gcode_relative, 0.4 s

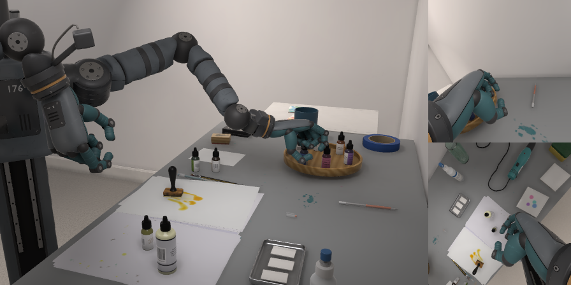R 384 168 222, -38 70 -60, 63 -28 -72, 10, tips 17 29 106, 18 65 108, 6 44 75, -10 40 66, -21 39 59. L 293 677 95, 40 45 -80, -1 -87 -50, 10, tips 18 -30 106, 18 -65 107, 6 -43 74, -10 -40 66, -21 -39 60. Camera 1082 43 470, -86 39 -33, 41 91 0

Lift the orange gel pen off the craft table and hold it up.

T1 G91 G1 X0.0 Y21.5 Z-7.5 A6.5 B7.2 C-5.4 S10.5
T2 G91 G1 X17.1 Y2.9 Z-5.7 A-7.2 B-3.5 C13.6 S10.0
